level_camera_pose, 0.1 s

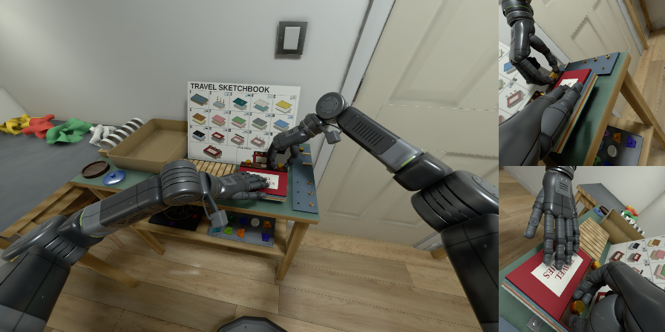R 101 380 412, -5 100 -1, -100 -5 7, 21, tips 15 29 124, 23 65 126, 6 65 126, -10 40 66, -21 39 59. L -30 426 285, 9 99 8, -77 12 -62, 30, tips 56 -104 75, 27 -143 96, 5 -153 102, -18 -145 98, -40 -123 85. Base. Head 4 33. Camera 1258, -1 68 73, 100 1 0
R525595353495600499400495507021t500500500i500500500m500500500r500500500l500500500 L493607321509599508423512438030t500500500i500500500m500500500r500500500l500500500 B500500500 E500500

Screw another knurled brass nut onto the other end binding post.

R525595353495600500400495502022 L492609321504600503422505437015m500521517r500501501l500501501
